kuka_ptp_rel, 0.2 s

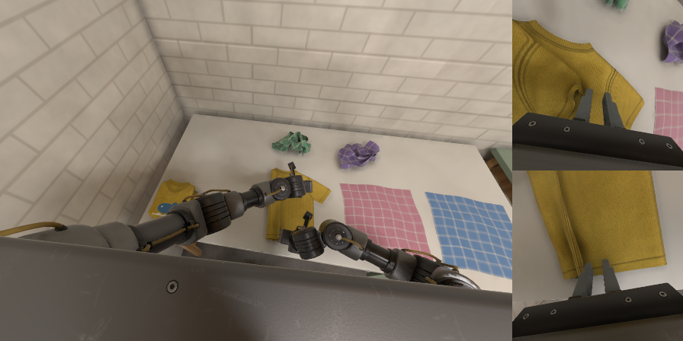R joints 17 27 -67 111 -45 -72 121, 317 -99 827, 29 15 -95, -7 -98 -17, 18. L joints 34 -13 -67 49 -8 -46 79, 546 -155 831, 48 -29 -83, -7 -95 30, 20. Torso joints 916. Base. Head 6 57. Camera 120 7 1598, 54 5 -84, 10 -99 0

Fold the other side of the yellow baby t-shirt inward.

R: PTP_REL {A1 -2.34, A2 -1.27, A3 6.02, A4 0.07, A5 -9.64, A6 -1.75, A7 3.62}
L: PTP_REL {A1 0.39, A2 0.02, A3 -0.69, A4 0.02, A5 -0.99, A6 1.15, A7 2.37}
